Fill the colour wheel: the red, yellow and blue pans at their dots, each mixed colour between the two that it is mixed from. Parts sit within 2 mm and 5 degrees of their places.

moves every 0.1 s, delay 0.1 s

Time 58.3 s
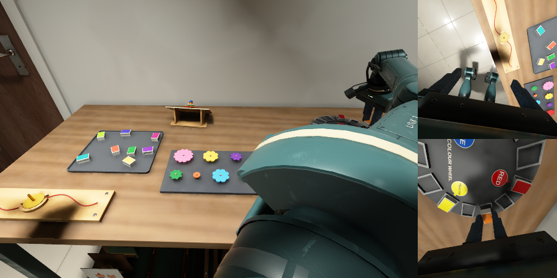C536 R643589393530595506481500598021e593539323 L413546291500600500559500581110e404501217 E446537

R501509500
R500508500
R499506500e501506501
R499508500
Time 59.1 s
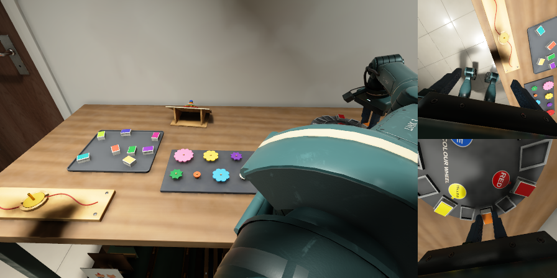C536 R643591394531595506481500598021e594540323 L413545291500600500559500581110e405501217 E446537

R500494500
R500491500
R500493500
R500497500
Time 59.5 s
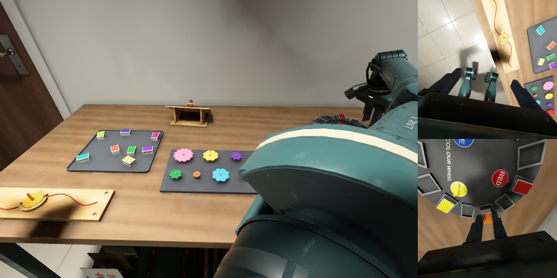C536 R643588393530595506481500598021e593539323 L413545291500600500559500581110e404501217 E446537

hold
hold
hold
hold
R500503500499499504500
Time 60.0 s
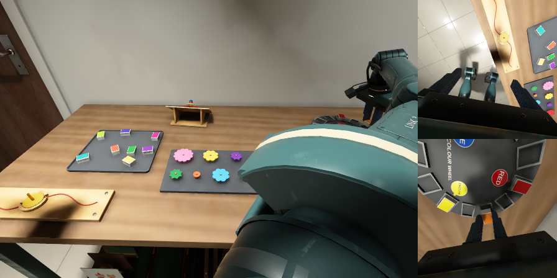C536 R643588393530595506481500598021e593539323 L413545291500600500559500581110e404501217 E446537

R499507500498499507500
R498509501
R499507500
R500505500
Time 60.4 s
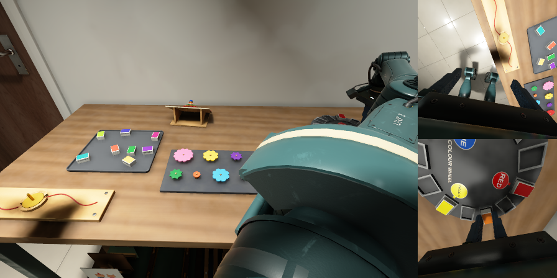C536 R643591393524597504480501598021e590540327 L413545291500600500559500581110e404501217 E446537

R500505500
R500505500
hold
hold
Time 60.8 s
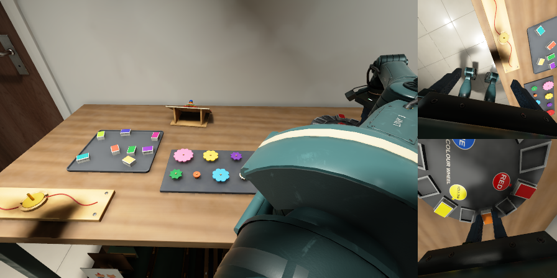C536 R643592393524597504480501598021e590540327 L413545291500600500559500581110e404501217 E446537

hold
R500501500500500500510
R500501500500500500508
hold
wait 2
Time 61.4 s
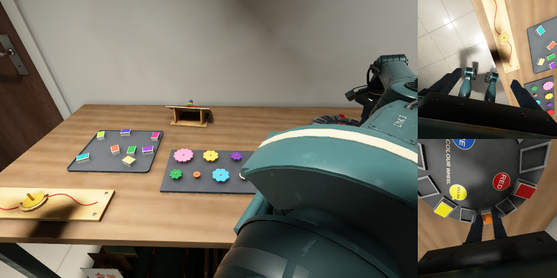C536 R643592393524597505480500598021e590540327 L413545291500600500559500581110e404501217 E446537

hold
hold
hold
R500496500
R500489500
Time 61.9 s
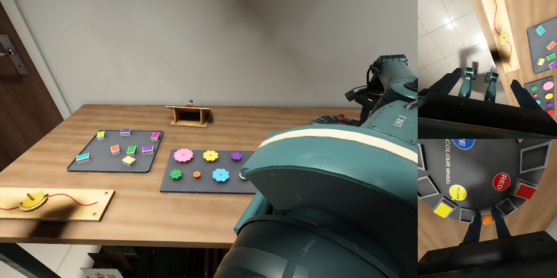C536 R642592393524597504480501598029e590540327 L413545291500600500559500581110e404501217 E446537

R495484499500502501500
R486483498501506502500
R475484496502509502500
R462484493502511502500e519498473
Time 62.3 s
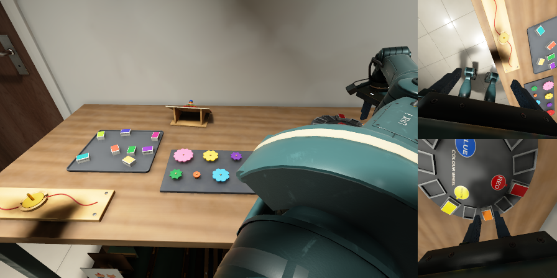C536 R638586393523597504486499599029e594537321 L413545291500600500559500581110e404501217 E446537

R452487491502512502500e517501475
R446494491502512503500
R445500491502512503500
R444502491501512503500
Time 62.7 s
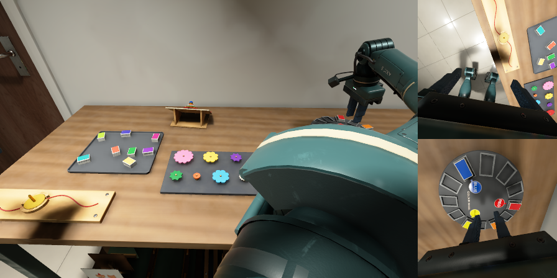C536 R618582389521598504503495600029e600539312 L413546291500600500559500581110e404501217 E446537

R443501491501512503500
R443501491501512503500e500506500
R444500491501513503500e499502501
R444500491501513503500e497496506
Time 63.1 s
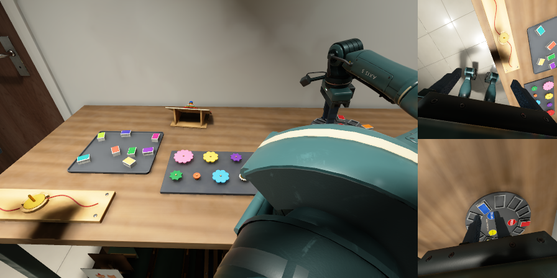C536 R594582385519598503521493597029e600539311 L413545291500600500559500581110e404501217 E446537

R443500491501512503500e495495510
R444500492501512503500e494494511
R443500492501513503500e492492514
R444500491501512503500
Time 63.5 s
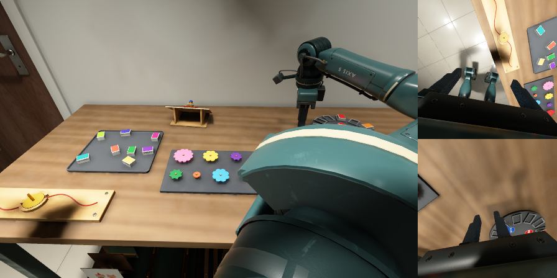C536 R570581381516599503539491592029e597536315 L413545291500600500559500581110e404501217 E446537

R444500491501512503500
R445500491501513502500
R445500492501513502500
R445500491501512502500
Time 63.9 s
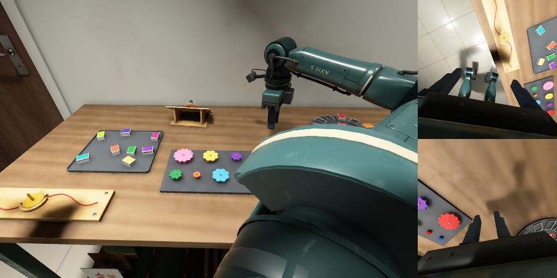C536 R543581377512599502557491581029e591536325 L413545291500600500559500581110e404501217 E446537

R445500491500512502500
R445500492500513502500
R444500492501513502500
R445500491501512502500
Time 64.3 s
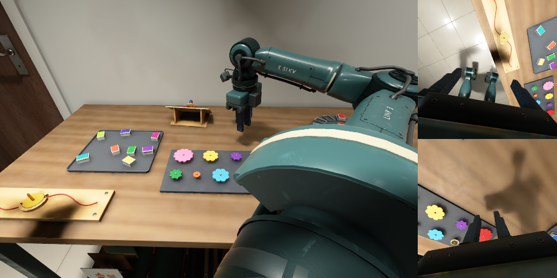C536 R518581373510600502572492569029e579538338 L413545291500600500559500581110e404501217 E446537

R446500491501512502500
R445500491500513502500
R444500492500513502500e458505522 Le500500499
R444500492501512502500
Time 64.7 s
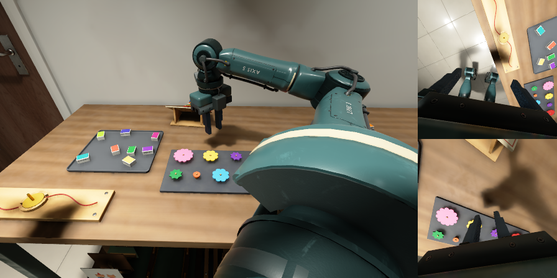C536 R494581369507600500583494555029e562541348 L413545291500600500559500581110e404501217 E446537

R445500492501512502500
R445501491500513502500
R445500491500513502500
R445499491501512502500
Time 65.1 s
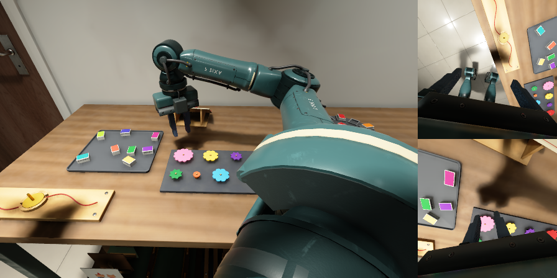C536 R474581366505600500591495540029e541543354 L413545291500600500559500581110e404501217 E446537

R445503492501512502500
R448510493500512502500
R453516493500512503500e460502498
R464521494500511502500
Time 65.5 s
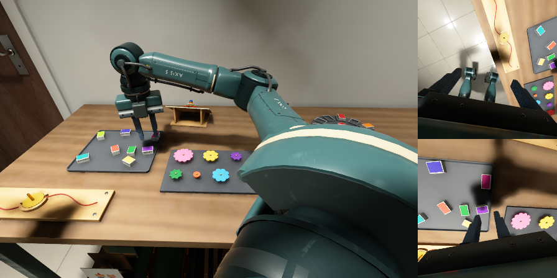C536 R450584362502600500597498523029e521544355 L413545291500600500559500581110e404501217 E446537

R477519496500509502500
R488513498500505501500
R495507500500502501500
R498503500
